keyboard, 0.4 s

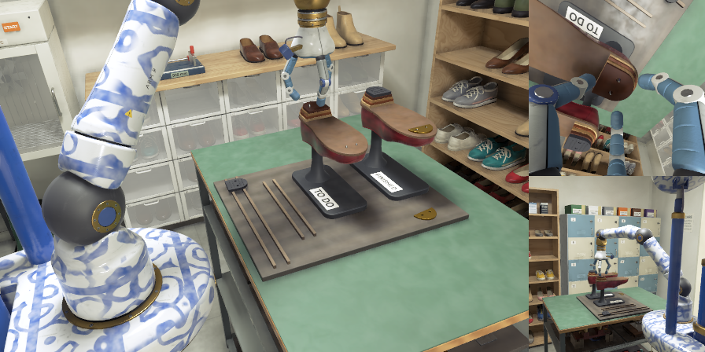R 85 334 925, 0 100 1, -32 -1 95, 59, tips 0 -38 147, 33 19 147, -33 19 146. Base. Camera 566, -4 50 86, 100 7 0

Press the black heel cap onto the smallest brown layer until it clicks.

> a92 f2 s10 e28
